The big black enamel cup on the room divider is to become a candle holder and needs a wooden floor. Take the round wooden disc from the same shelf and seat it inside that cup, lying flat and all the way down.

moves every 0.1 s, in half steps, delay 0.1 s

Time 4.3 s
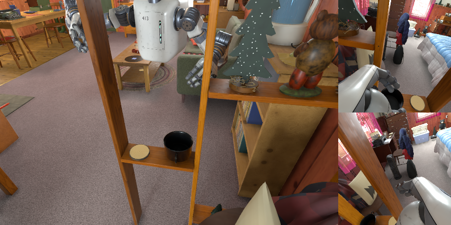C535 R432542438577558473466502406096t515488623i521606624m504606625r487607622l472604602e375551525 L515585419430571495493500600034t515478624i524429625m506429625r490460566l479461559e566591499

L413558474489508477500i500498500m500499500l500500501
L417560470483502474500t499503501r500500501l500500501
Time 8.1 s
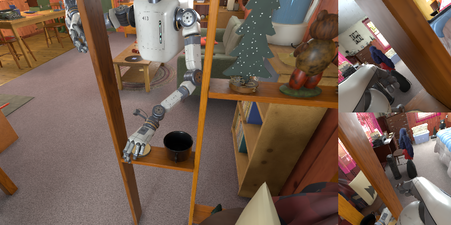C535 R432542438577558473466502406096t515488623i521606624m504606625r487607622l472604602e375551525 L464649383476586455541550576033t515475624i524427625m506428625r490460566l479461559e532598466

L510474525494492504500t500507501
L512476539490488506500t500502500
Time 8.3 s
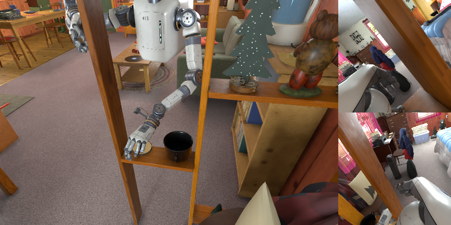C535 R432543437577558473466502406096t515488623i521606624m504606625r487607622l472604602e375551525 L465647385477586454540552576037t515480625i524427625m506428625r490460566l479461559e534599470

L516488559488484507500t500499499e498526588
L524498580483480508500e508520595
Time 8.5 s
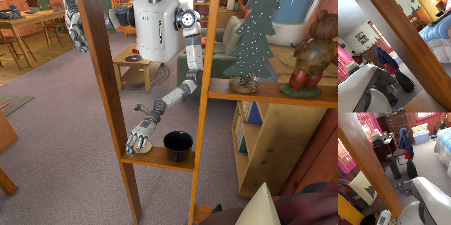C535 R432542437577558473466502406096t515488623i521606624m504606625r487607622l472604602e375551525 L466645392477582448533557575038t515480624i524427625m506428625r490460566l479461559e534602479

L526502594481478507500t500498500e522510584
L522500588480478508500e520504565
